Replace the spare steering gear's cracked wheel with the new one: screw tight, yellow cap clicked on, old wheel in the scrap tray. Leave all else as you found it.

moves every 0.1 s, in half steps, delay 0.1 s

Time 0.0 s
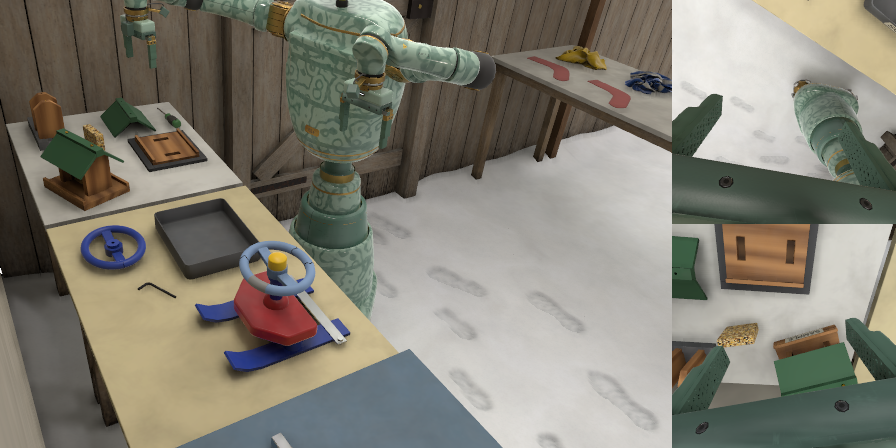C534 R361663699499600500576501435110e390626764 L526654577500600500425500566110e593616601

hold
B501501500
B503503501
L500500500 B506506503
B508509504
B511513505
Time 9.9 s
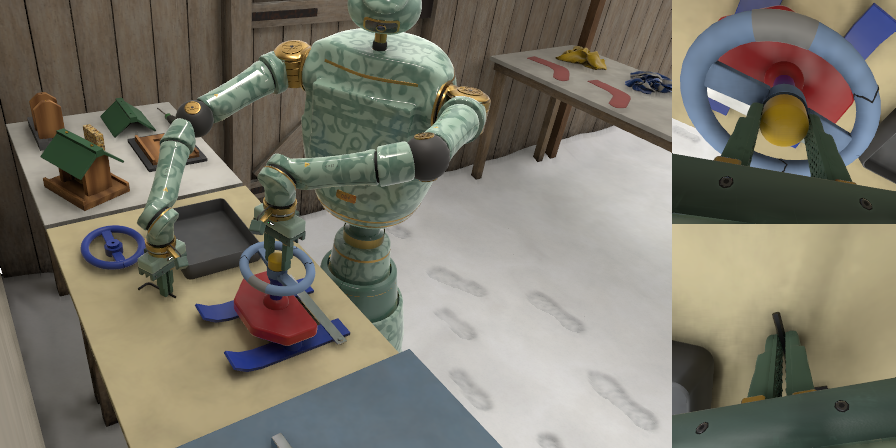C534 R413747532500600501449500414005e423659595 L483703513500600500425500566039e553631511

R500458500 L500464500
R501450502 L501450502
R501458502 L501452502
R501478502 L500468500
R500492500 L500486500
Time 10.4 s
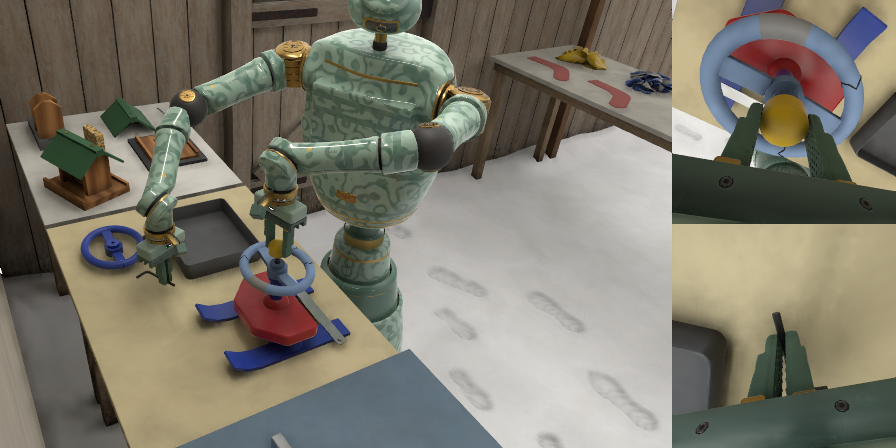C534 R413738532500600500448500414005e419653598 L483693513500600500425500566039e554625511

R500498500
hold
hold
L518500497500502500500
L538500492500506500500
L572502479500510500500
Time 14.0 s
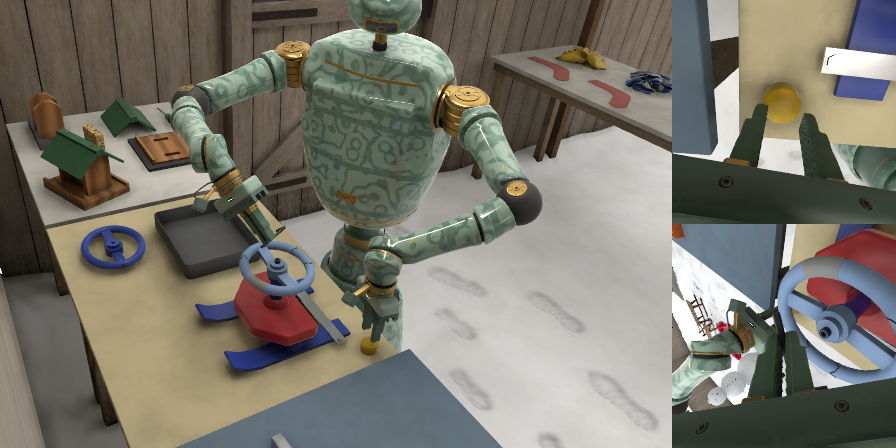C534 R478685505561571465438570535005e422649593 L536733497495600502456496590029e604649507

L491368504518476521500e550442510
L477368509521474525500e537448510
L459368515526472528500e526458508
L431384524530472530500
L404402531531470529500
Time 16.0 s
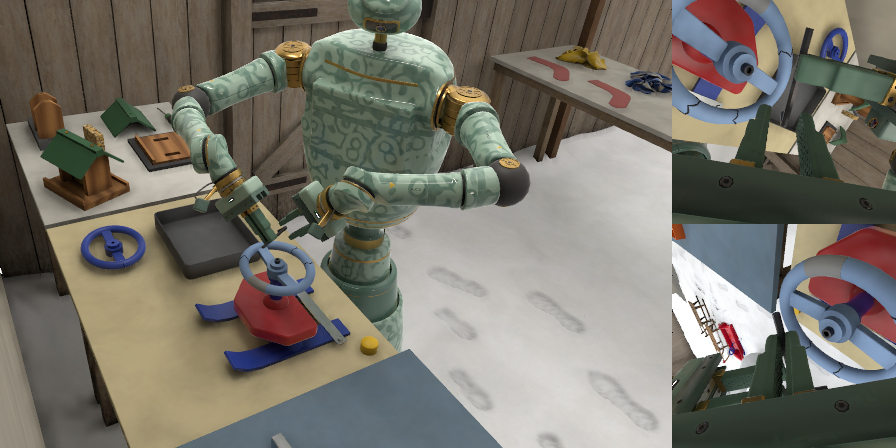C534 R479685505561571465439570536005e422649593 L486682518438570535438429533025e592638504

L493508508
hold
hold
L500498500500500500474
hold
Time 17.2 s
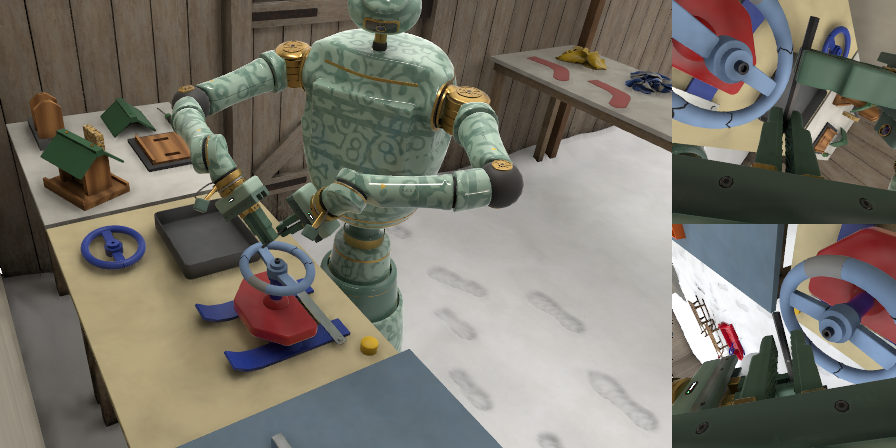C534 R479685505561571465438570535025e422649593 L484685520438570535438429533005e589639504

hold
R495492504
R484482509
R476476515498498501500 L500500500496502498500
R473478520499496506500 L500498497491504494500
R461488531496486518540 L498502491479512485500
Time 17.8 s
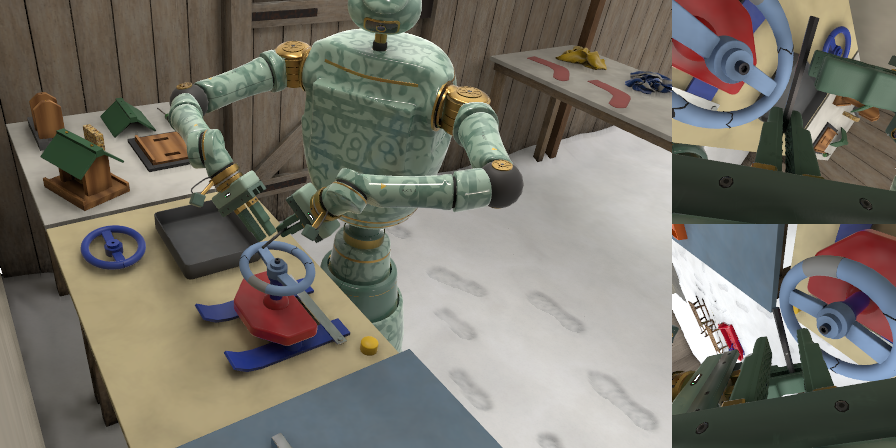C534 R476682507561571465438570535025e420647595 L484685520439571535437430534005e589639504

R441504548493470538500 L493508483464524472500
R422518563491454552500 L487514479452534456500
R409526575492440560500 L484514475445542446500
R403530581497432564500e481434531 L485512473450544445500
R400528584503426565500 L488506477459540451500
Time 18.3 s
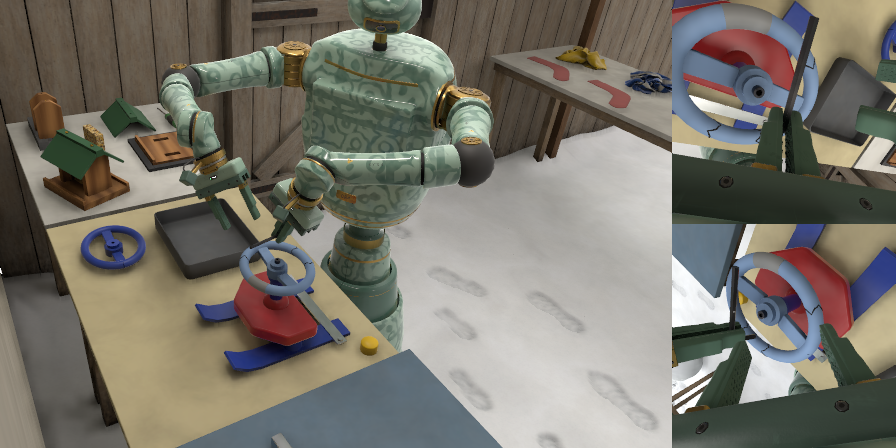C534 R459684520542588476411545507065e414637602 L481688515470594518435466567005e570627506

R407526579510428557500 L493502483473528463500
R415522570514434549500 L497502490485516479500
R435516553514450537500 L499500496494506492500
R462508533511470522500
R483504517506484511500
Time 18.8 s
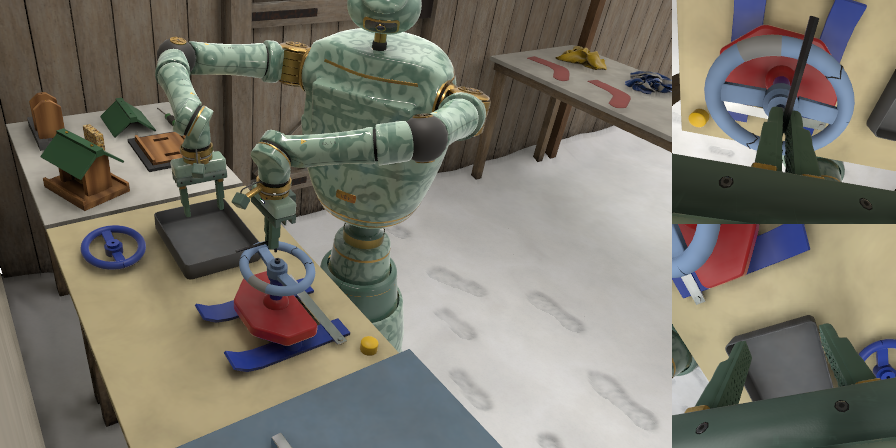C534 R436690538505600497412503453065e411624608 L479689511500600500447500585005e551622513

hold
hold
hold
hold
hold
L505514504
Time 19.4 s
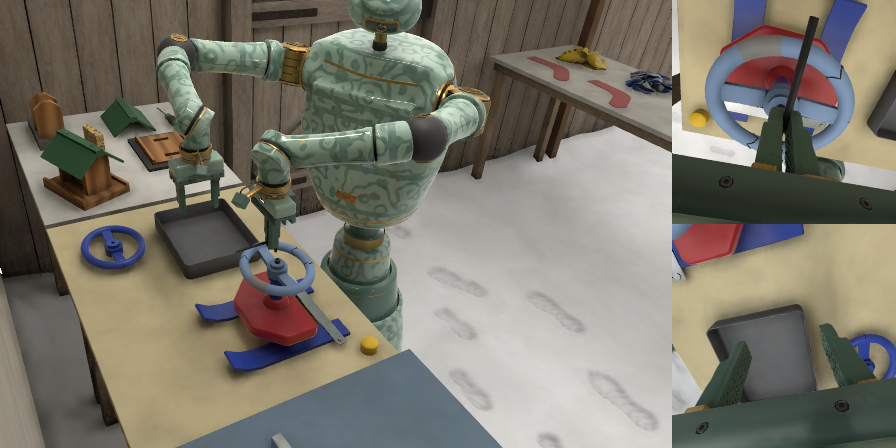C534 R434690541500600500415500447065e411623609 L479689511500600500447500585005e551622513

L509526506
L508528504
L504522502500502500500
L500512500500506500500
L497504500500508500500
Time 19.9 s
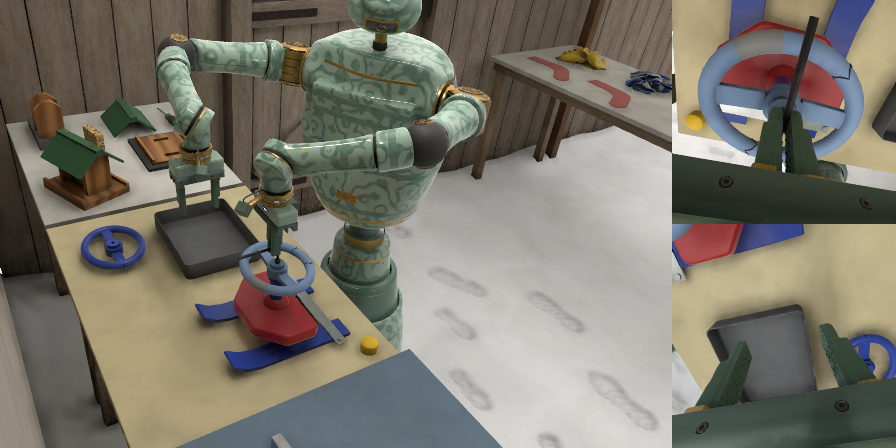C534 R434690541500600500415500447065e411623609 L481695511500600500447500585005e551625512

L502500499500496500500
L504498499500484500500
L504498502500496500500e503490500
L502498506500512500500
L499498506500504500500
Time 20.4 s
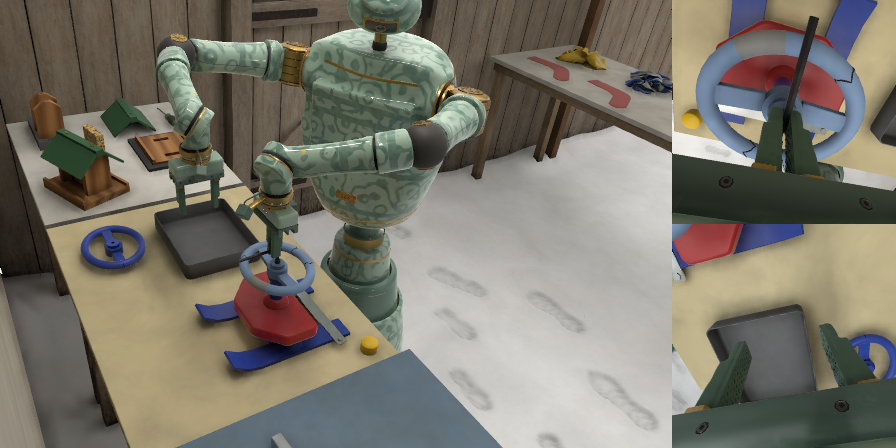C534 R434691541500600500415500447065e411623609 L481695511500600500446500584005e552625512

L498500504500488500500
L498500501500498500500
L498502501500512500500
L501504502500502500500
L503506500500482500500
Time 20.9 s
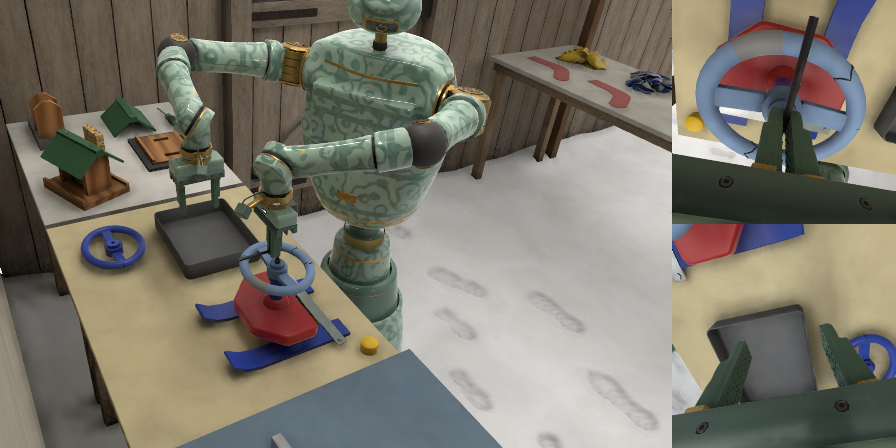C534 R434690541500600500415500447065e411623609 L480696511500600500449500586005e551625513

L502504499500468500500
L502504499500466500500
L502504499503476500500
L502504499503486500500
hold
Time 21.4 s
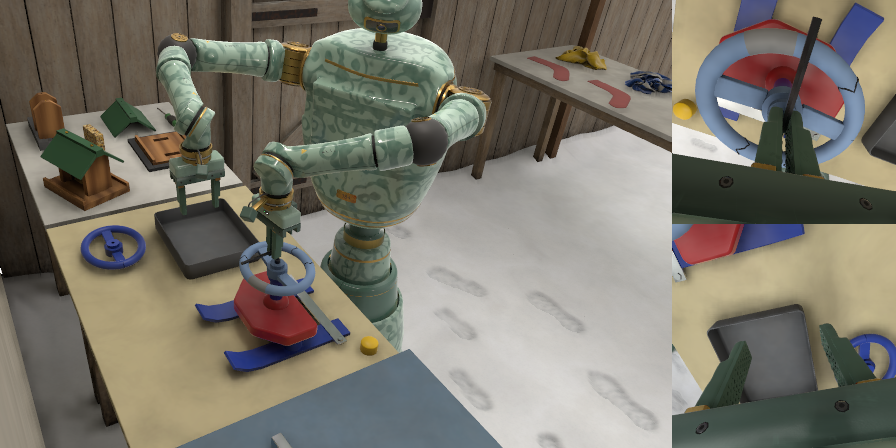C534 R434690541500600500415500447065e411623609 L481696511500600499434500575005e551624513

hold
L502502499502484499500
L502502499502470499500
L503502498503450500500
L504500499503436500500
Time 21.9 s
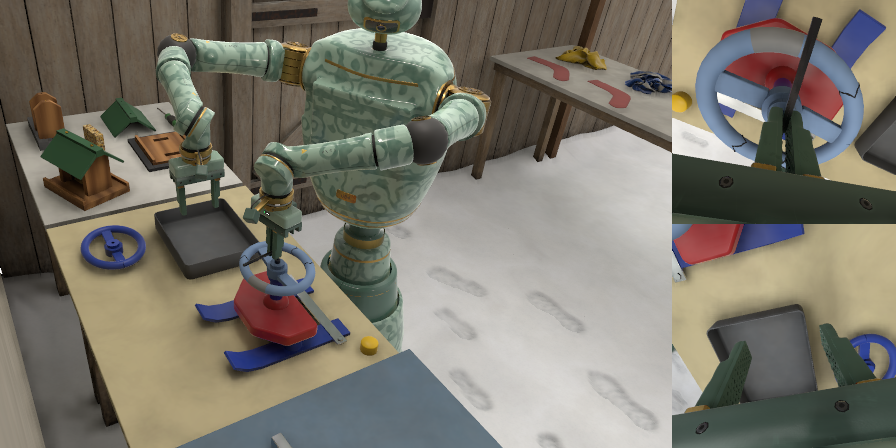C534 R434690541500600500415500447065e411623609 L481696511500600499426500568005e551623513

L504500499502434499500
L504500499500444500500
L503500500500466500500
L500500500500486500540
L500500500500496500540
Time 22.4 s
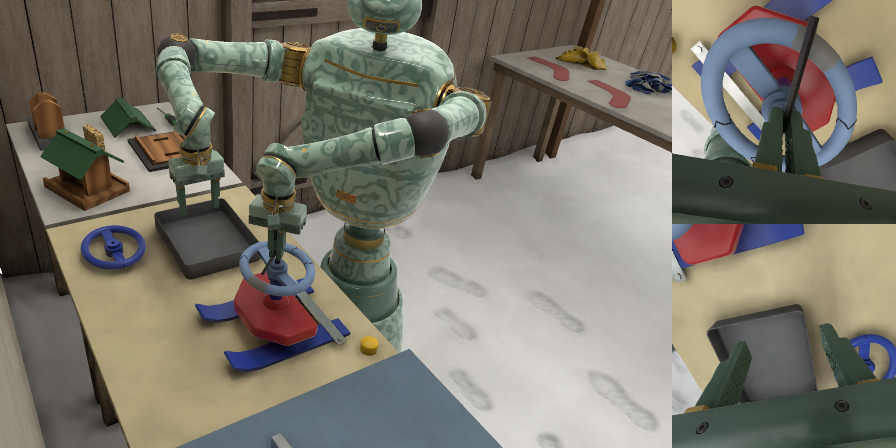C534 R434690541500600500415500447065e411623609 L482696510500600500403500525005e551619514

L500500500500500500540
L500500500500502500540
L498500501498500501540
L501498502498500501535
hold
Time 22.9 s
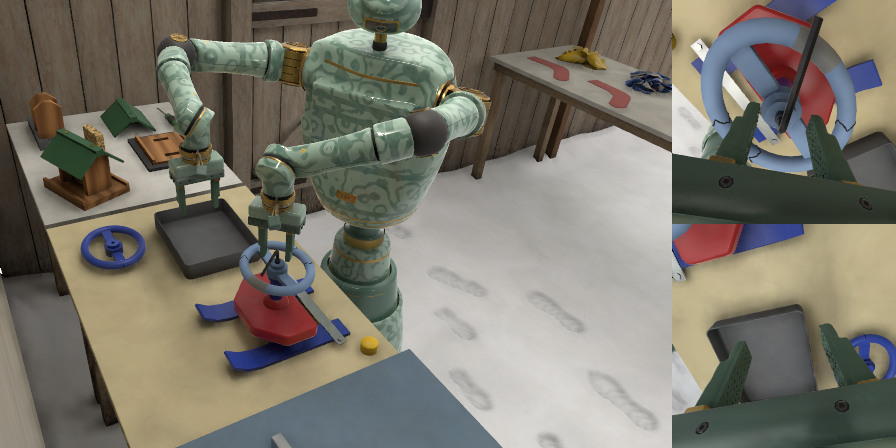C534 R434690541500600500415500447065e411623609 L482696510500600500403500523045e551619514

hold
hold
hold
L499498498
L498498484
L499500466
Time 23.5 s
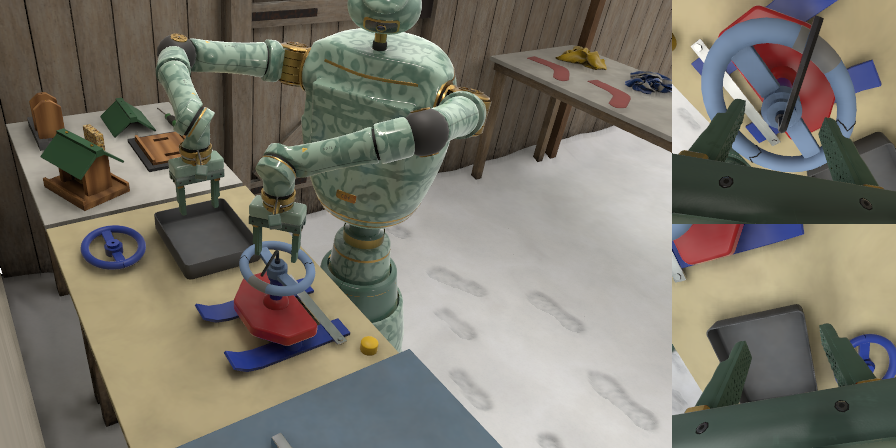C534 R434690541500600500415500447065e411623609 L482696510500600500403500523070e551619514

L517500443e511508492
L539500429e533506483
L564498445e557496476
L582500480500502500500e573486474
L592500524
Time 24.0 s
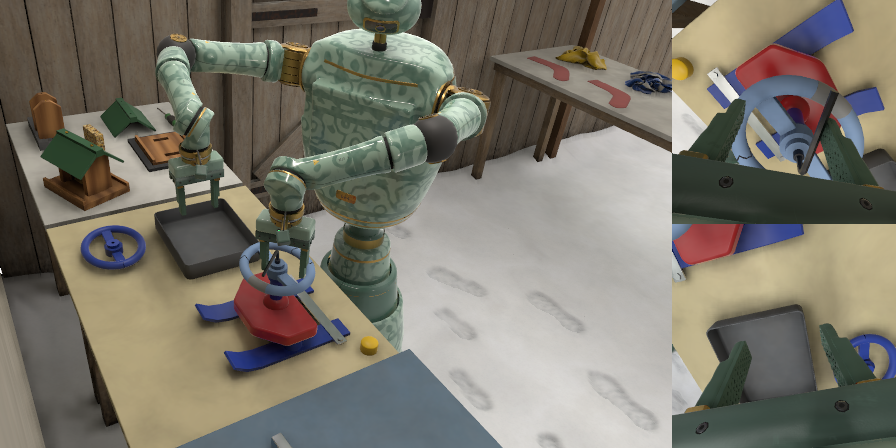C534 R434690540500600500415500447065e411623609 L489696497500600500403500524070e557620510

L586498563
L554498600
L508498616502502499500
L455498608
L414498578
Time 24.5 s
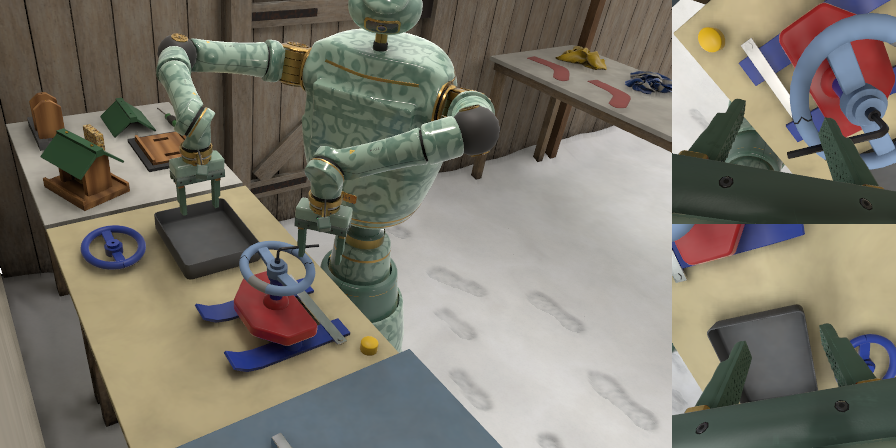C534 R434690541500600500415500447065e411623609 L505696514499600500403499525070e571613508

L390498529
L390498479500502500500
L416498430
L454500397
L507500385
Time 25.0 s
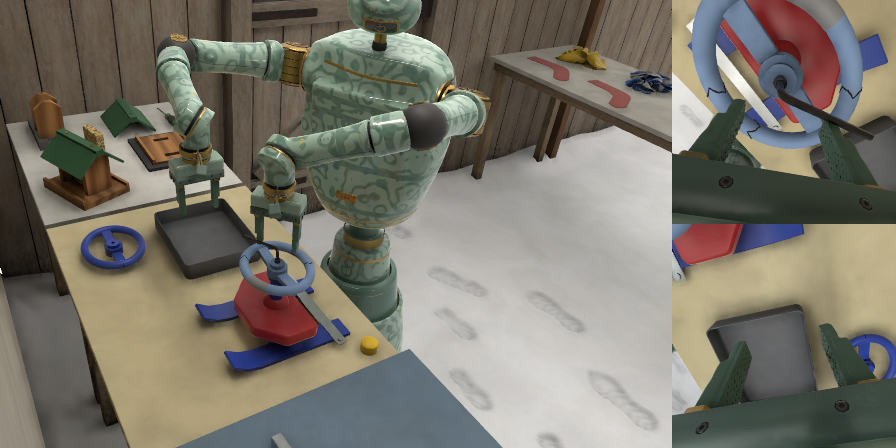C534 R434690541500600500415500447065e411623609 L481696517501600500403501526070e549618515

L556500397500502503500
L597498433
L616498482e608470465
R501498502 L606498536
L579498581499502498500
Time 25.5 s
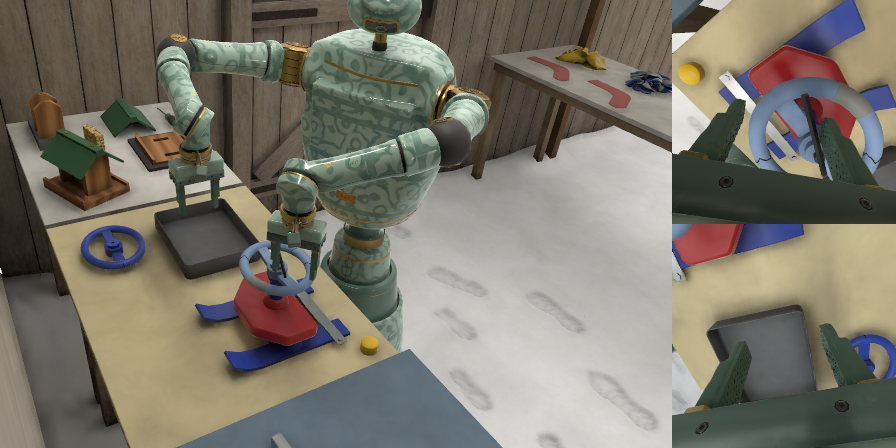C534 R434691540500600500415500447065e411623609 L495696497499600500404499527070e564620508

L531498609
L484498616
L432498593
L398498558502502499500
L388498503
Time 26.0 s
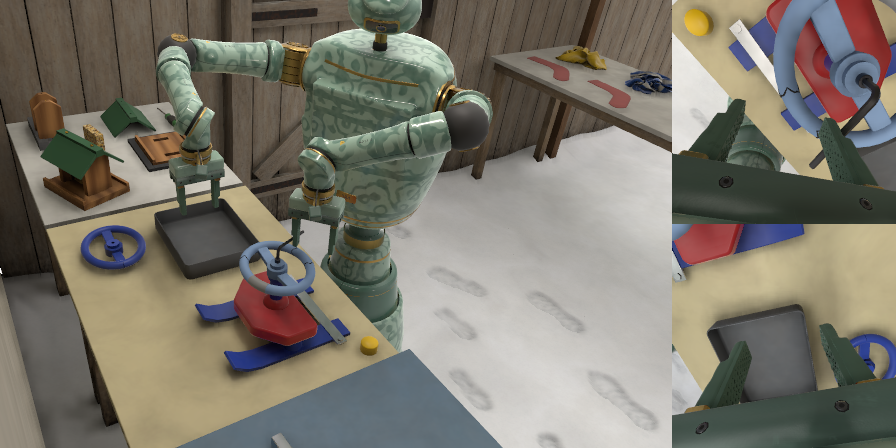C534 R434690541500600500415500447065e411623609 L499696521500600499404500528070e565612510

L397498454
L435500411
L480500388501502502500
L535498390
L580498409
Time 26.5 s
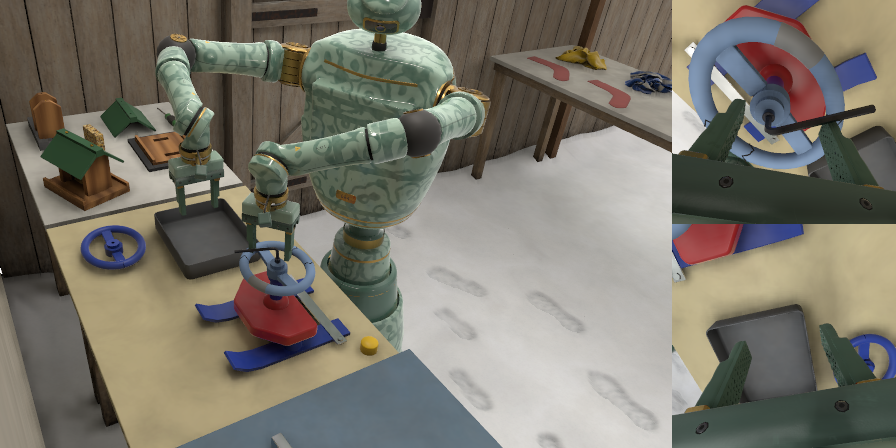C534 R434690541500600500415500447065e411623609 L479695508501600501404500529070e548622515

L608498458
L615500507498502501500
Re500500500 L592498561e588460485
L558498599
L504498614
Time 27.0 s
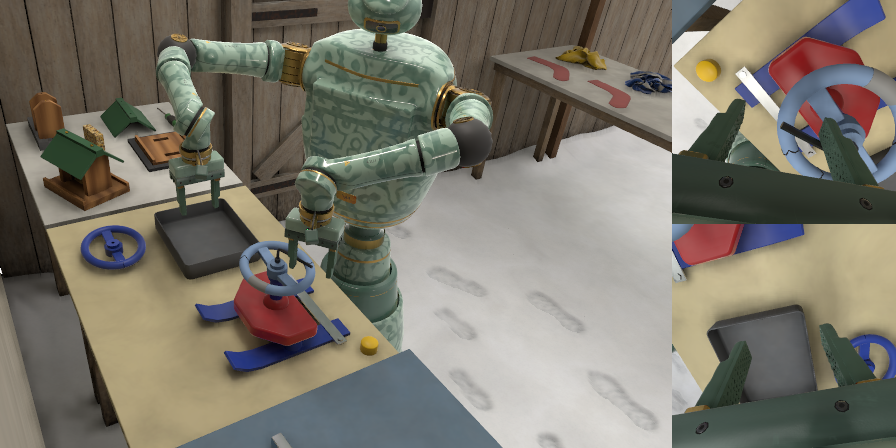C534 R434690540500600500415500447065e411623609 L503695502499600500405499530070e572618507

L457498606500502497500
L415498573
L391498533
L397500492
L424500464
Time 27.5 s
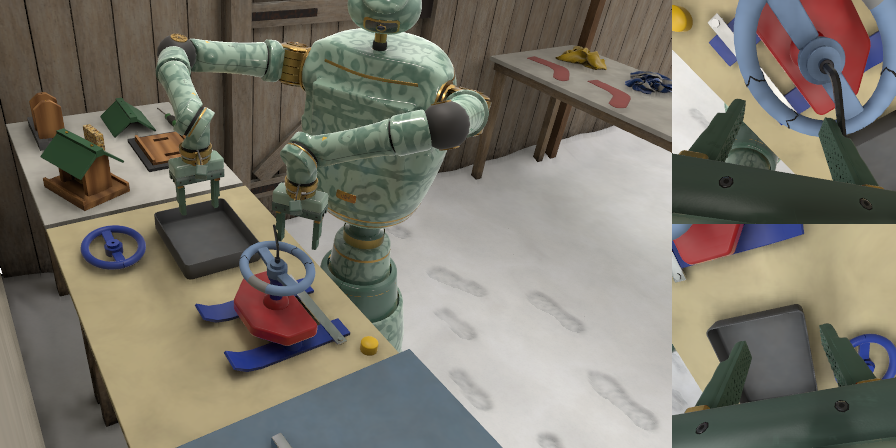C534 R434690541500600500415500447065e411623609 L490695523501600500405501531070e557614512

L457500465
L481498477500508503500
L495498486500542503500
L503500490500578500500
L506502491500596500500
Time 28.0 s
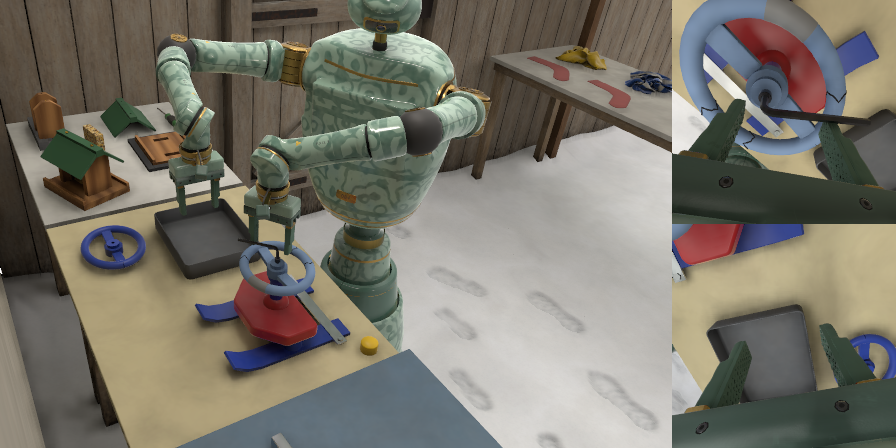C534 R434690541500600500415500447065e411623609 L479695516500600500410500543070e548620515

L506500491500600500500
L507500492500600500500
L506500495500600500500
L504500495500600500500
L504500495500592500500
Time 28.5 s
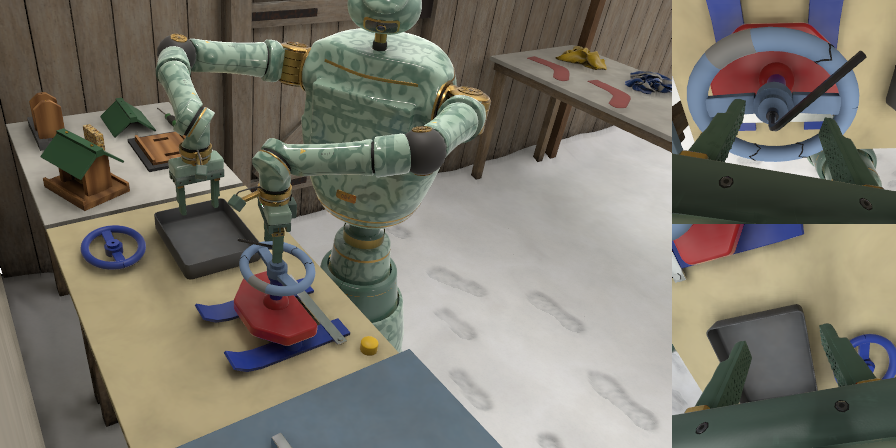C534 R434690541500600500415500447065e411623609 L480695514500600501479499598070e551629512

L503500498500558500500
hold
hold
hold
L500498500498506501476
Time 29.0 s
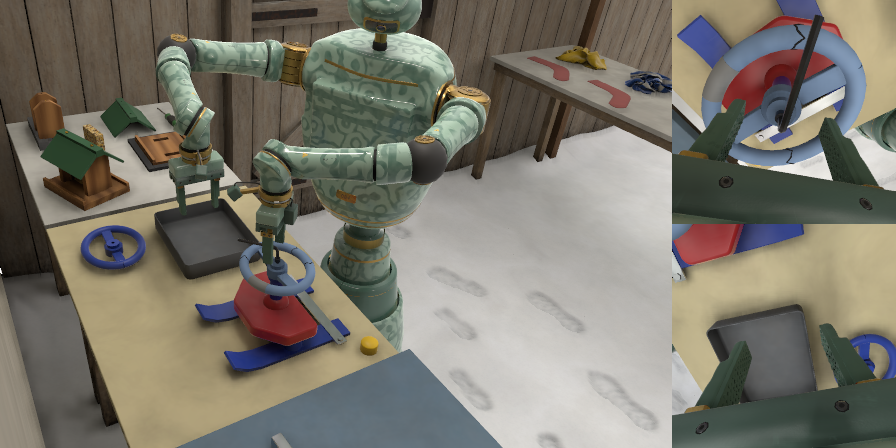C534 R434690541500600500415500447065e411623609 L480695513500600501523500597070e552633511

L500498500498510501460
L501498502498508501460
L501500502500502500470
L500500500500500500500
hold
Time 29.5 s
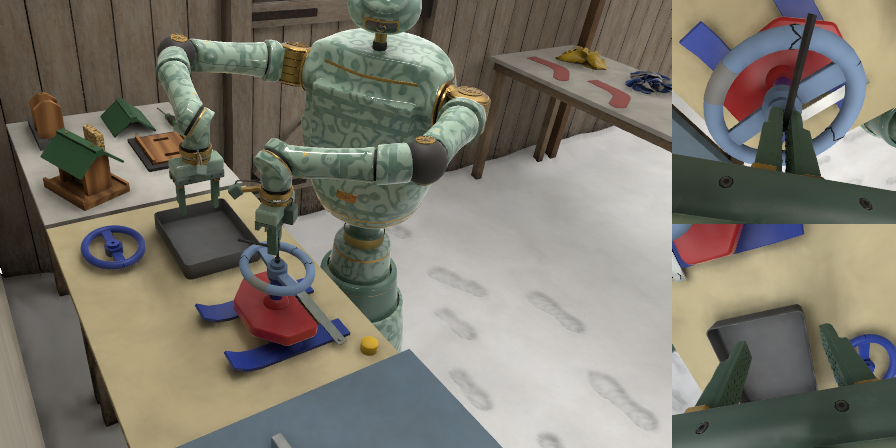C534 R434690541500600500415500447065e411623609 L480695513499600500528501596005e553633511

hold
L500500500500498500500
L500500500500488500500
L499500498500472500500
L499498496500450500500
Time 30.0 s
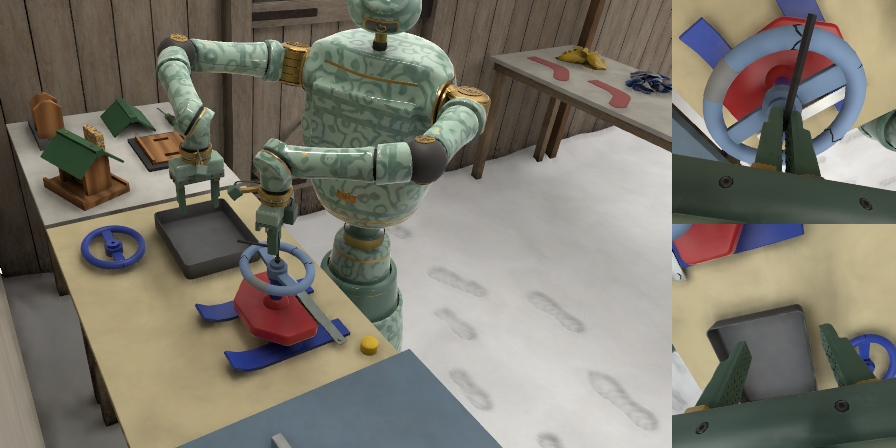C534 R434690541500600500415500447065e411623609 L480695513500600500522500597005e552633511

L501498494498430501500
L501498494498418501500e500472503
L502498493500416500500
L502498493500414500500
L504498495498414501500
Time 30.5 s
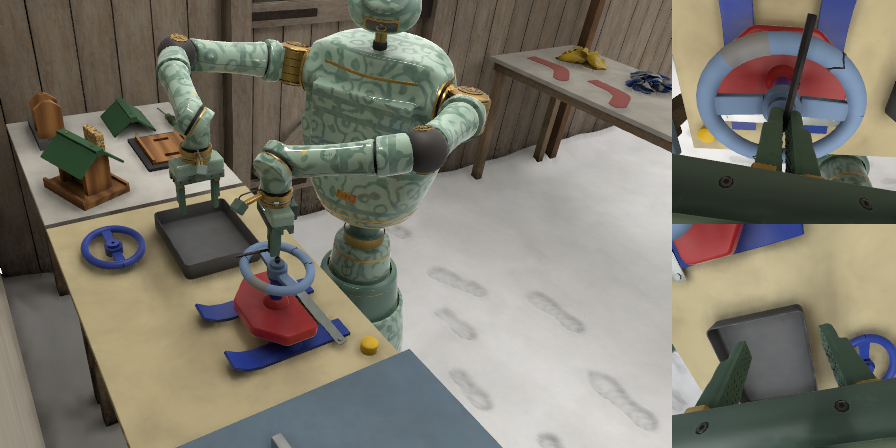C534 R434690541500600500415500447065e411623609 L480695512500600500456500590005e552627512

L505498494498412501500
L506498495501418502500
L505498496501432502500
L504496499500452500500
L503488500500474500500
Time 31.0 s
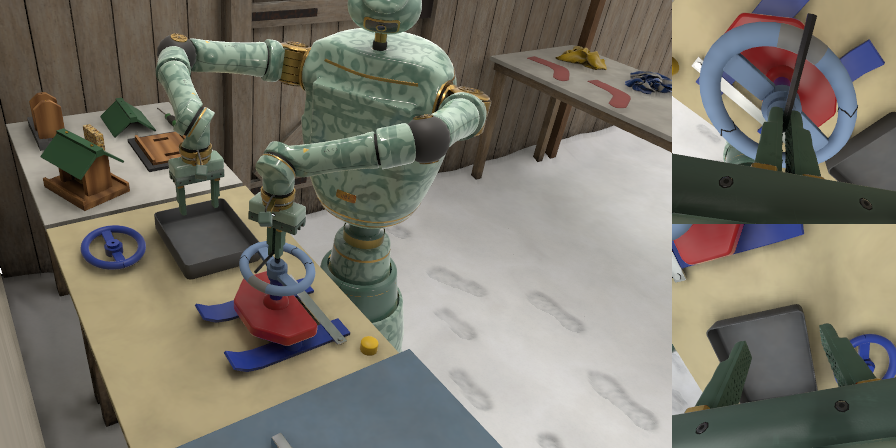C534 R434690541500600500415500447065e411623609 L482695510499600500408499539005e552622512

L500478500500490500500e499476506
L500468500500500500500e501478504
R503498500 L503464500500508500500e504480502
R517500493 L517472493500518500500
R536502481 L539486482500530500500
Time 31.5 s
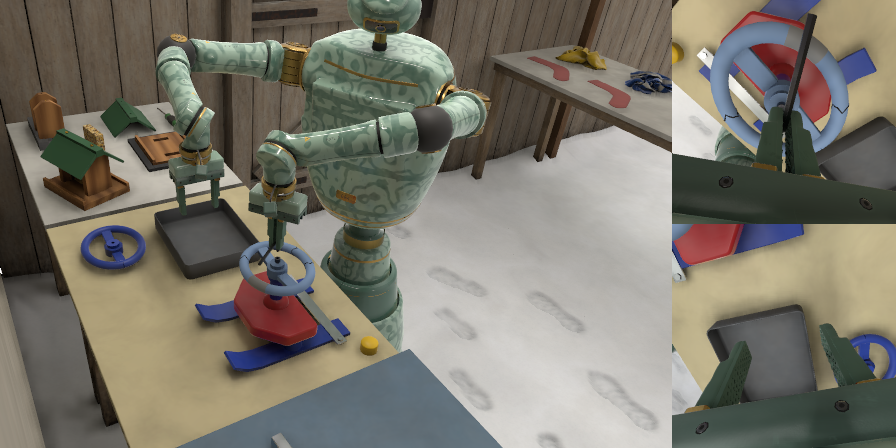C534 R434690540500600500415500447065e411623609 L482688510499600500407500536005e552617513

R564504463 L570494463500550500500
R591504448 L595496447499568498500
R609506439 L614498439499580498500
R617506436500500500500 L618500438500584497500
R619508435 L612500443500578497500
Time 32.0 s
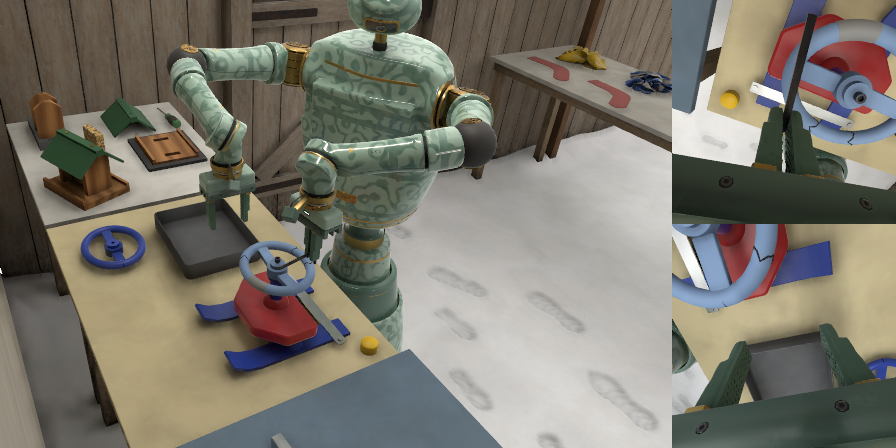C534 R455692528500600500415500447065e420624594 L504687498499600499440500580005e573619506

R617508436 L596500449500568497500
R598506445 L566498464499546498500
R578504457 L539500482499526498500
R547502476 L515498494500512500500
R519500489
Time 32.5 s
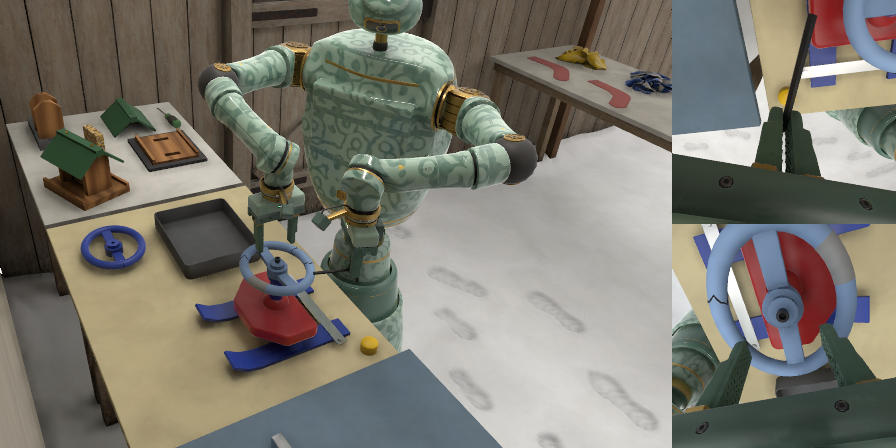C534 R481694514500600500415500447065e442627575 L522687488499600499481501598005e593625504

R505500496
hold
R500498500
hold
R500500500
R498516497
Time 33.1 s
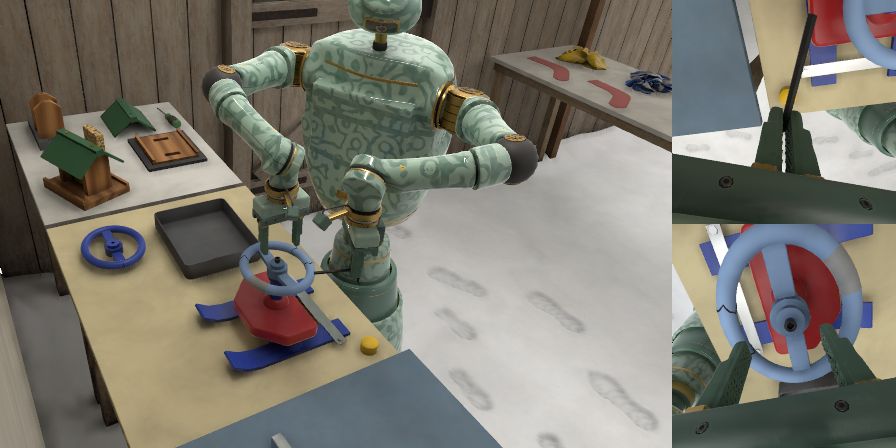C534 R483694512500600500415500447065e444628573 L522687488499600500482500598005e593625504

R496534491498500501500
R496550491
R498558494498500501500
R498554497
R500542500
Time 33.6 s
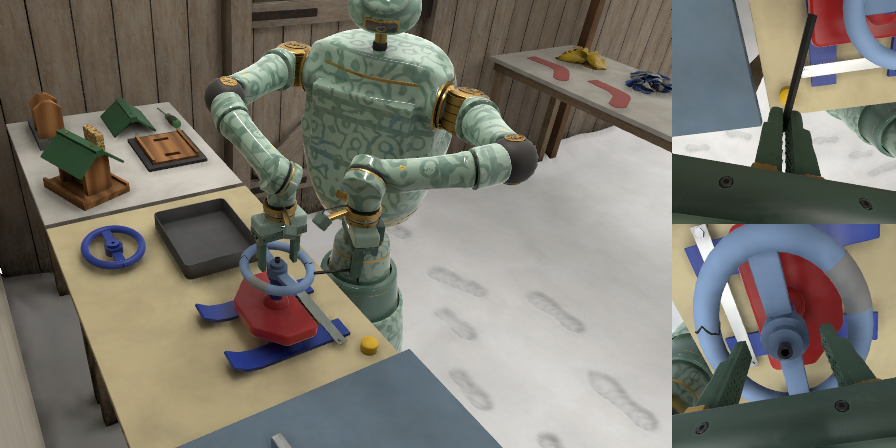C534 R482705510499600499415499447065e446634572 L522687488499600500482500598005e593625504

R501524502
R501508502500500500460
R500500500500500500460
R500500500500500500460 L501500502
R501500502500500500490
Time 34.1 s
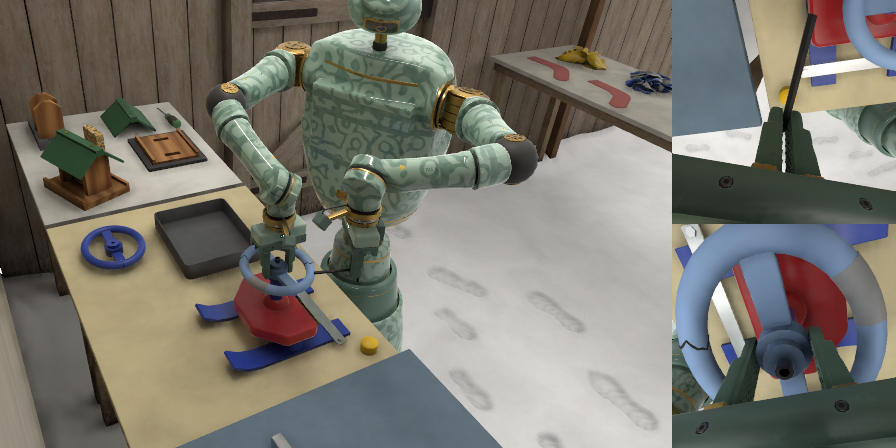C534 R482710510499600499415498447045e447637572 L522687488499600500482500598005e593625504

R500496503500500500490
R500484503500500500490
R500466500
R500450500
R498446504
R491458514
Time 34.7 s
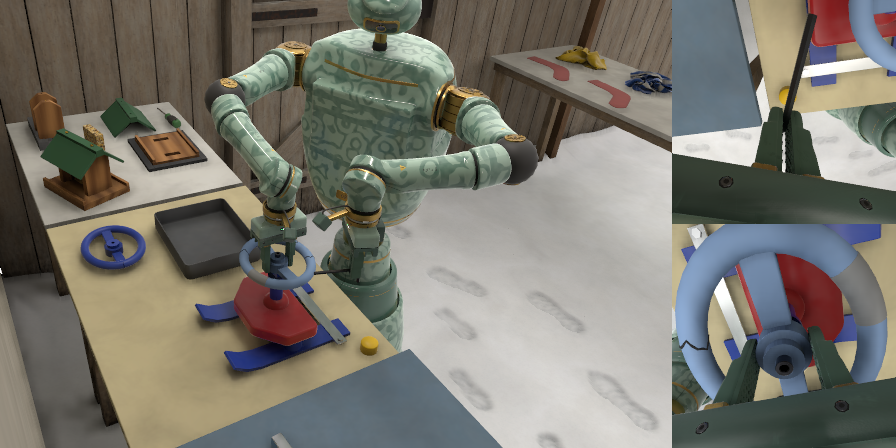C534 R481704510499600499415498447045e446634572 L522687488499600500482500598005e593625504

R480474530
R460484557500500500500
R437488583
R424492603
R421494608
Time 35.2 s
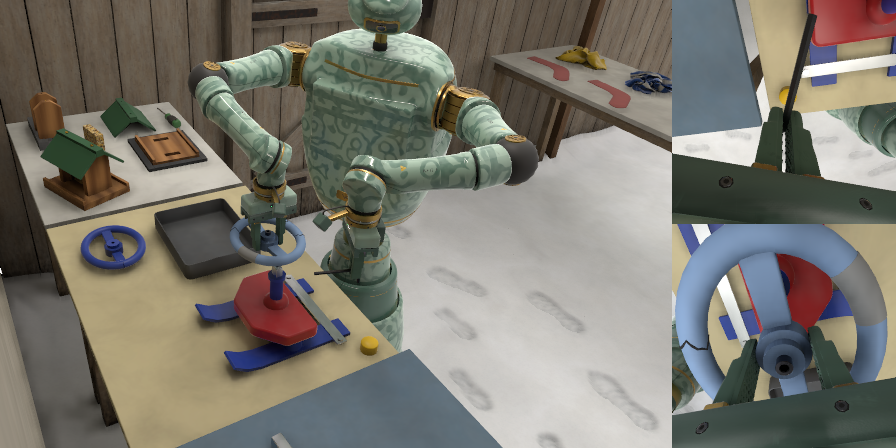C534 R473697522499600498415498447045e433628581 L523687488499600500482500598005e593625504

R420496611
R419498612501502502500
R420500611
R420504611
R419508609
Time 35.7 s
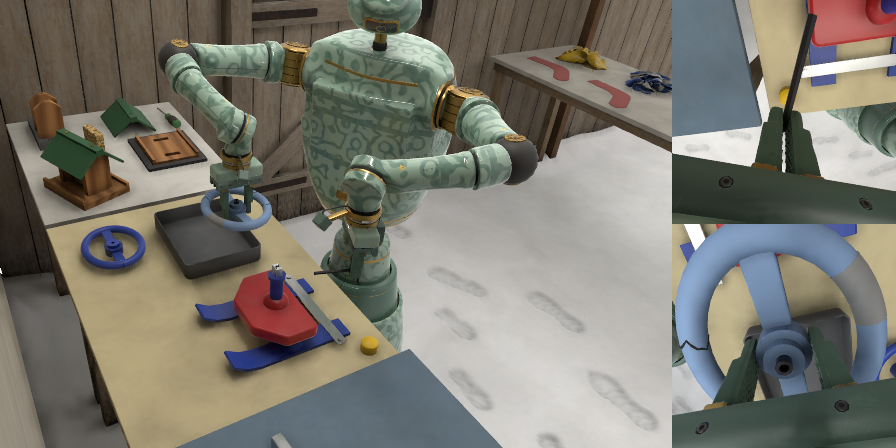C534 R452697551499600498415498447045e411625609 L522687488499600500482500598005e593625504

R419516609
R422530607
R429546599
R448568571501502502500
R471588541
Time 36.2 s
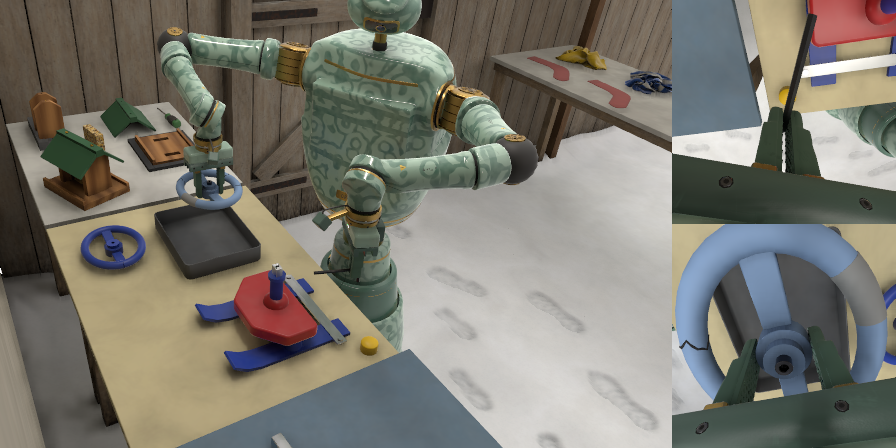C534 R432703579499600498415498447045e403630643 L522687488499600500482500598005e593625504

R486602518
R496602505500500500500
R501580502
R501552502
R500524500
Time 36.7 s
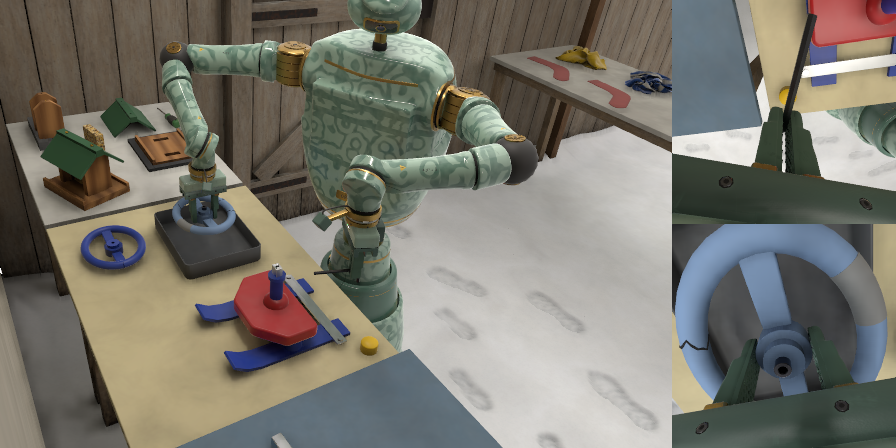C534 R428728584499600499415498448045e403639644 L522687488499600500482500598005e593625504

hold
hold
hold
R502514503
R506534505
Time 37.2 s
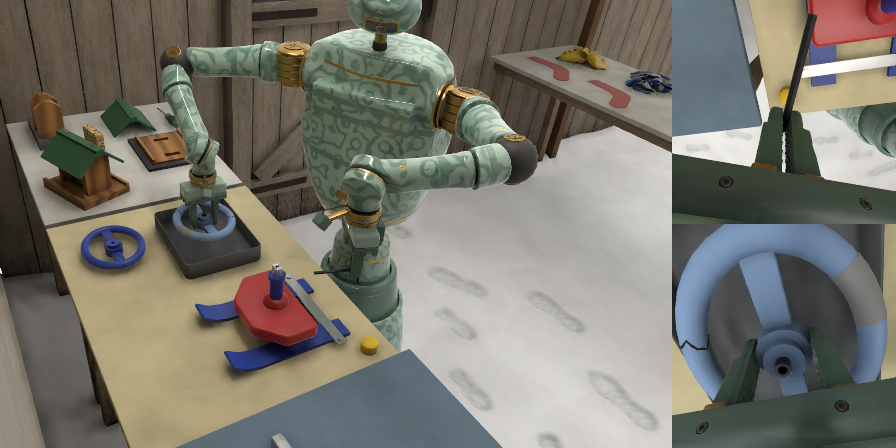C534 R427731584499600499415498448045e403641643 L522687488499600500482500598005e593625504

R506556505e503522478
R507568502e504528472
R503554500e503524480
R501530502
R500510500
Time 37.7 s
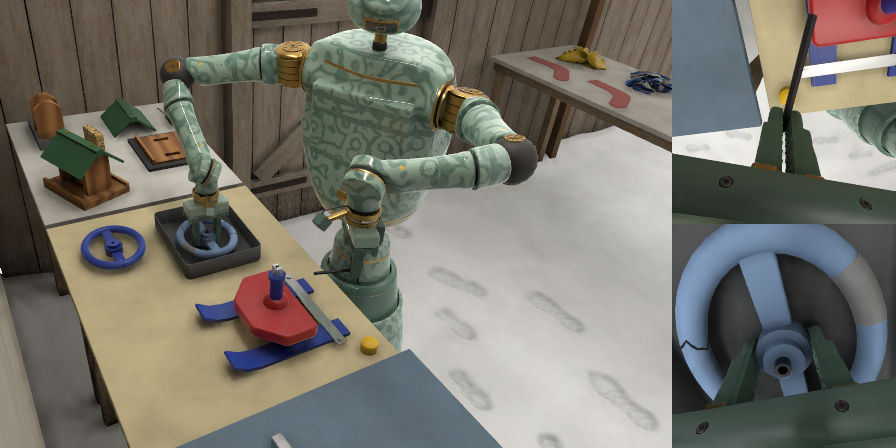C534 R429746585499600499415498448045e404647638 L522687488499600500482500598005e593625504

R500502500500500500515
hold
hold
hold
R501496502
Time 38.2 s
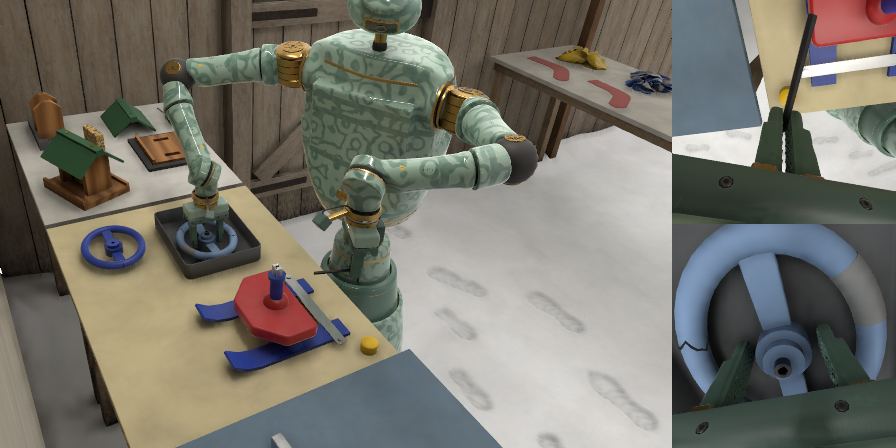C534 R428747585499600499415498448060e404648637 L522687488499600500482500598005e593625504

R501482502
R500466500
R500450500
R501446502
R500462503
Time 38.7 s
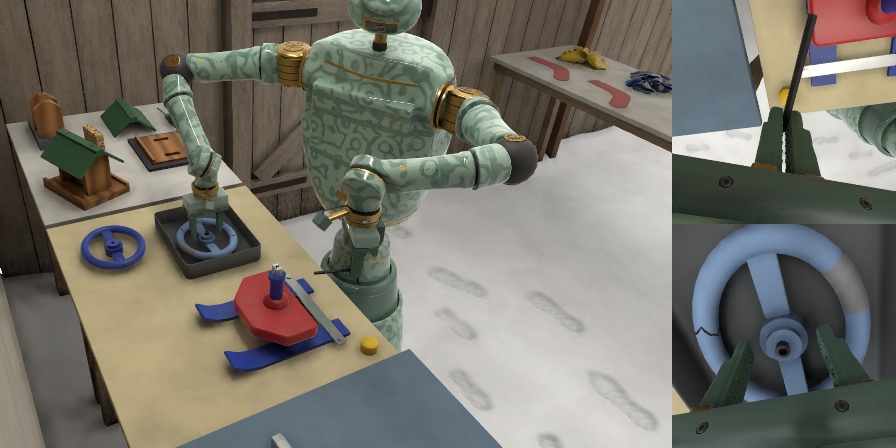C534 R428739585499600499415498448060e404645640 L522687488499600500482500598005e593625504

R501486502
R500496500
hold
hold
hold
R501512502500500500470
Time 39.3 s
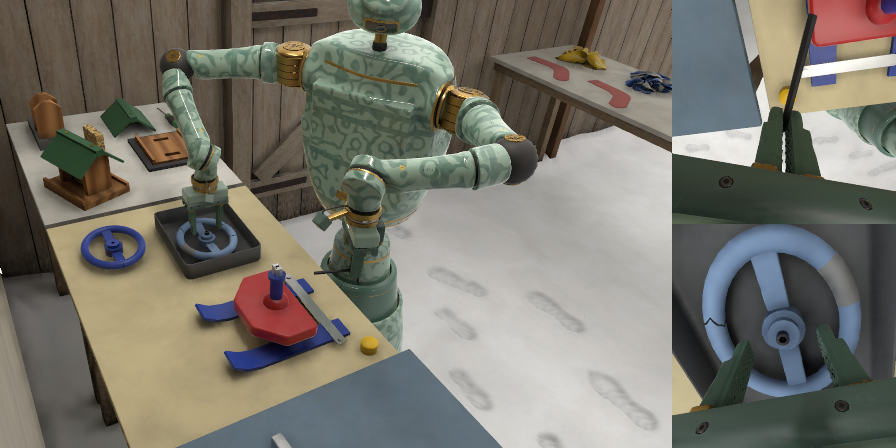C534 R428735585499600499415498448060e403642642 L522687488499600500482500598005e593625504

R501522502502500499500
R501516502
R500506500500500500470
hold
hold
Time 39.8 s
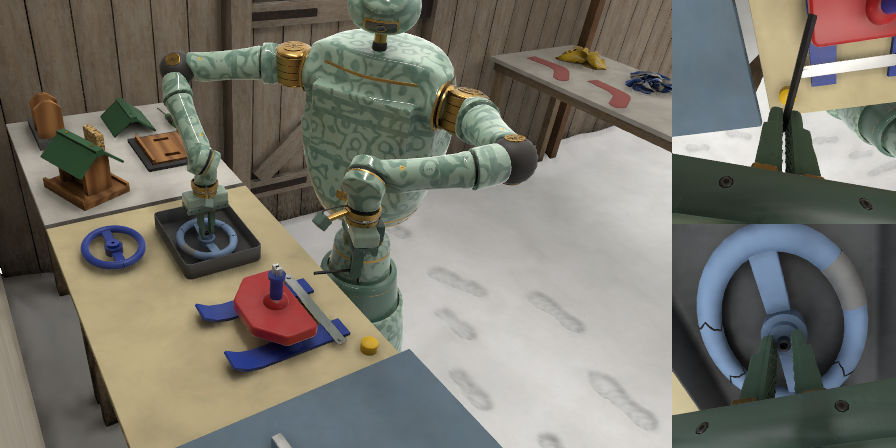C534 R428738585499600500415499448012e404644640 L522687488499600500482500598005e593625504

hold
R501496502
R501484502
R500468500
R498452501
R497442500
